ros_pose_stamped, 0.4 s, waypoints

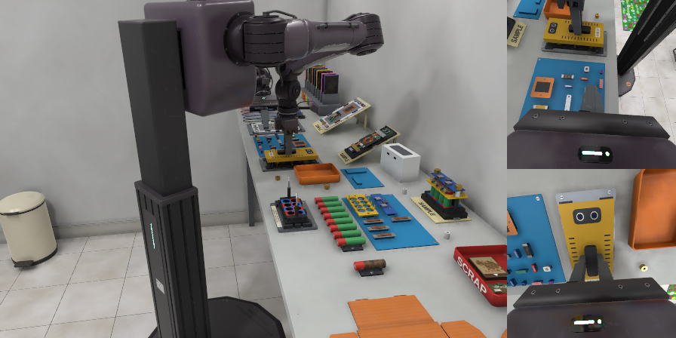R 355 -3 904, 0 0 -100, -55 -83 0, 21. L 424 189 933, -38 -57 -73, -83 56 0, 0. Base. Camera -562 -950 1391, 58 72 -39, 77 -64 -3
right_pose: {position: {x: 0.3551, y: -0.0032, z: 0.9036}, orientation: {x: 0.957, y: -0.290, z: -0.002, w: 0.001}}
right_gripper: {position: 0.0209}
left_pose: {position: {x: 0.4243, y: 0.1888, z: 0.9335}, orientation: {x: 0.437, y: -0.821, z: 0.174, w: 0.325}}
left_gripper: {position: 0.0000}
base: {forward: 0.0000, left: 0.0000, turn_left: 0.000}

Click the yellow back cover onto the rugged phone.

right_pose: {position: {x: 0.3551, y: -0.0032, z: 0.9011}, orientation: {x: 0.955, y: -0.296, z: -0.001, w: 0.001}}
right_gripper: {position: 0.0005}
left_pose: {position: {x: 0.4245, y: 0.1891, z: 0.9334}, orientation: {x: 0.438, y: -0.819, z: 0.175, w: 0.326}}
base: {forward: -0.0002, left: -0.0001, turn_left: 0.000}
